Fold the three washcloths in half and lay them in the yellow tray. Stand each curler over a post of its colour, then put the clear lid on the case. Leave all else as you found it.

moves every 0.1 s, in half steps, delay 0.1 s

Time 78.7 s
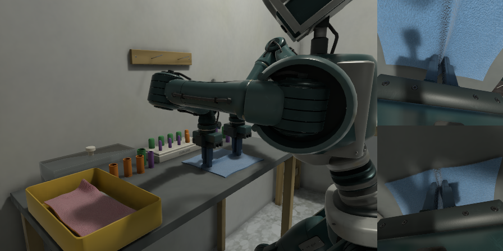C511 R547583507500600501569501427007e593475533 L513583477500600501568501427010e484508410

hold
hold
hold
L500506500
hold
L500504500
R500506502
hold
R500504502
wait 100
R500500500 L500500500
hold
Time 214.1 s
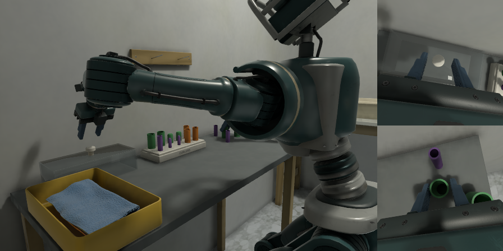C511 R543572588458582538568500574035e638520549 L412546459457582539567500574050e463501368

R500500500500500500495
hold
R500500500500500500495
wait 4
R500496500
R500490500
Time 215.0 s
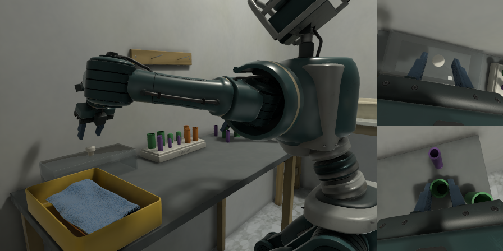C511 R543572588458582538568500574032e638520549 L412546459457582539567500574050e463501368

R500486500
R500484500e502488500
R500480500
R500478500
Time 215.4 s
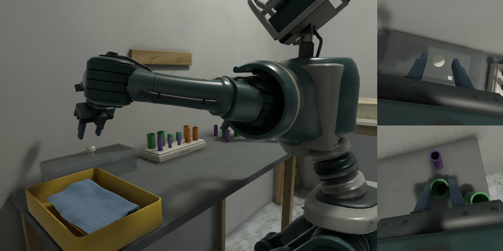C511 R543569588458582539568500574032e639518549 L412546459457582539567500574050e463501368

R500474500
R500470500
R498466500
R496462498
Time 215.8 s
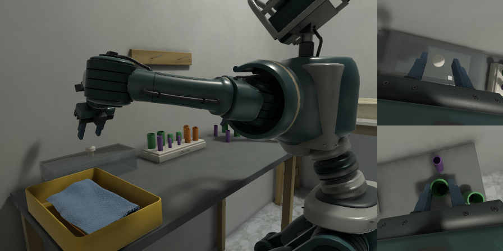C511 R543564588458582538567500574032e639517549 L412546459457582539567500574050e463501368

R493458495
R491458495
R487456492
R485454488
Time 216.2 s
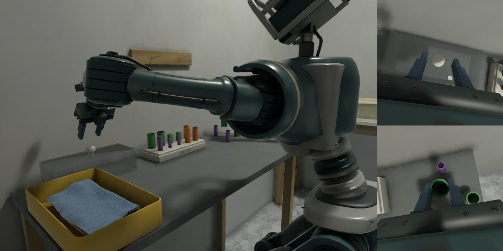C511 R542554587458582538567500574032e637515550 L412546459457582539567500574050e463501368

R482454484
R476458479500500502500
R472472479
R470486478
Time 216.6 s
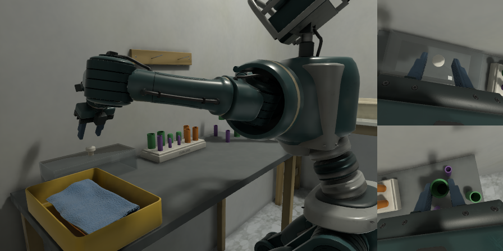C511 R537544583457582538567500574032e633513551 L412546459457582539567500574050e463501368

R471496476
R471498474e475492505 Le500500502
R469500474e471492505
R467500472e469496504
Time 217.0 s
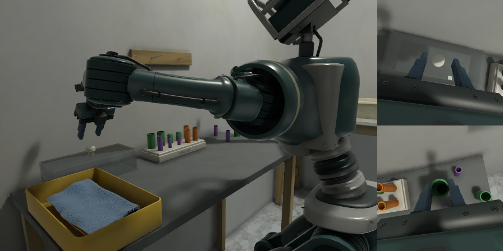C511 R531543578457582538567500574032e627511552 L412546459457582539567500574050e463500368

R465500472e465496504
R465500472502500500500
R465500470
R464500468
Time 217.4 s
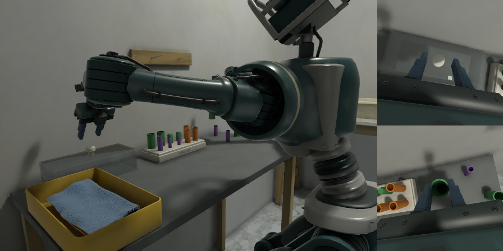C511 R523543572458582539567500574032e619511553 L412546459457582539567500574050e463501368

R462500467
R462500467
R461500469
R459500469
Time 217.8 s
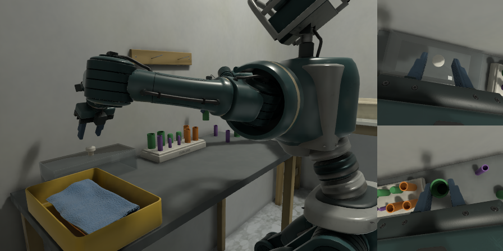C511 R515543564458582539567500574032e610510553 L412546459457582539567500574050e463501368

R460500467
R460500465
R460498465
R460498467e457492491
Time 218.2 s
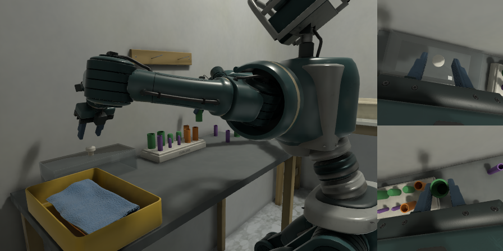C511 R507543558458582539568500574032e602510552 L412546459457582539567500574050e463501368

R460500467e455490489
R460500465
R460500465
R460500467
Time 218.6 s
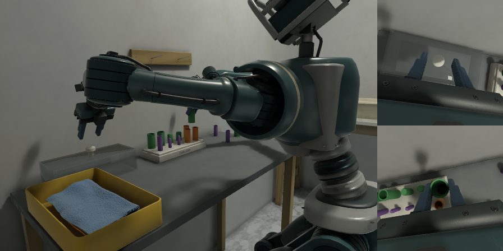C511 R496543550458582539567500574032e590509549 L412546459457582539567500574050e463501368

R460500467502500502500
R462500467
R463500470
R463500470
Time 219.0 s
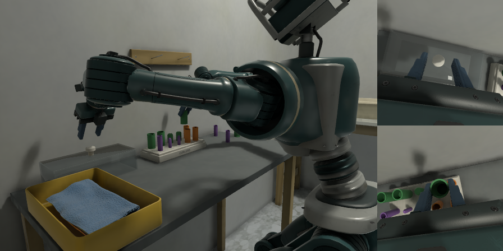C511 R489543543457581539568500574032e582508546 L412546459457582539567500574050e463501368

R465498470
R467498472
R471500474
R473502477
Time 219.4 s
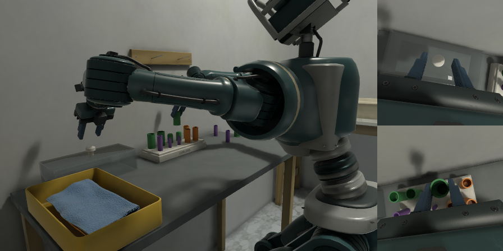C511 R481543537457582539568500574032e574508542 L412546459457582539567500574050e463501368

R476508479
R480514484
R485518488
R491520493
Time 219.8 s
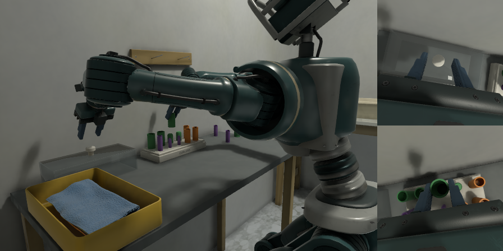C511 R476545532457582539568500574032e568509538 L412546459457582539567500574050e463501368

R495518495
R496516498
R498514498
R500512500
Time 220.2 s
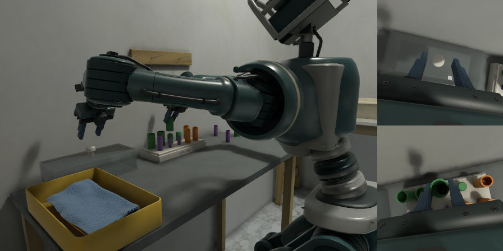C511 R474549531457582539568500574032e567511537 L412546459457582539567500574050e463501368

hold
hold
hold
R500502498
R500504498500498498500
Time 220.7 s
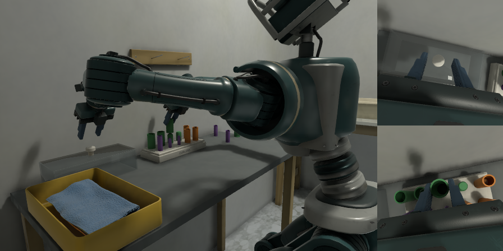C511 R474550531457582539568500574032e567511537 L412546459457582539567500574050e463501368

R500508498
R500510500
R500510500
R500510500
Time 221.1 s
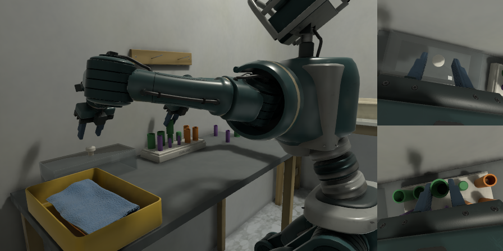C511 R474552531458582539567500574032e567512537 L412546459457582539567500574050e463501368

R500510500
R500510500
R500510500
R500512500
